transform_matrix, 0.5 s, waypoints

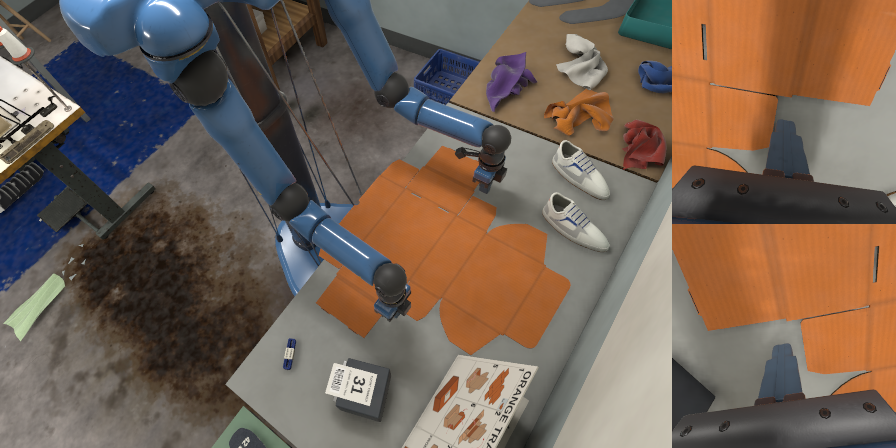R 542 -240 870, 0 0 -100, 0 100 0, 0. L 542 238 871, 0 0 -100, 0 100 0, 0. Base. Camera 805 -537 2030, -42 31 -85, 77 62 -15
right matrix: -1.000 0.000 0.000 0.542 0.000 1.000 0.002 -0.240 0.000 0.002 -1.000 0.870; gripper: 0.000
left matrix: -1.000 0.002 0.004 0.542 0.002 1.000 0.003 0.238 -0.004 0.003 -1.000 0.871; gripper: 0.000
base: 0.000 0.000 0.000

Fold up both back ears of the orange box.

right matrix: -1.000 0.000 0.000 0.542 0.000 1.000 0.000 -0.226 0.000 0.000 -1.000 0.828; gripper: 0.001
left matrix: -1.000 0.001 0.003 0.541 0.001 1.000 0.002 0.236 -0.003 0.002 -1.000 0.829
base: 0.000 0.001 0.000
